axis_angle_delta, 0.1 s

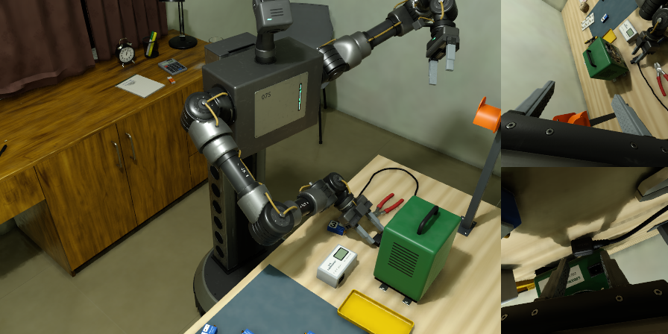R 501 99 41, 79 25 -56, -17 97 20, 50. L 458 314 524, 54 -58 -61, -55 31 -78, 92. Base. Camera 1116 -876 1187, -62 47 -63, 61 79 0

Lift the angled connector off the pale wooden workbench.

right position: 1.0 0.4 -0.7; rotation: 0.47 -0.83 0.31 0.1
left position: 0.0 0.1 0.0
base: 0.0 0.0 0.0
